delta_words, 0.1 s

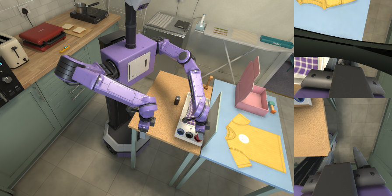R 44 741 437, 0 100 0, -22 0 -97, 62. L 396 842 483, 32 94 -14, -39 0 -92, 35. Base. Camera 923, 6 74 67, 100 -8 0

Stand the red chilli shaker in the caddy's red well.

R right 0 L right 1 down 19 tipaway 0 close 35 B500500500
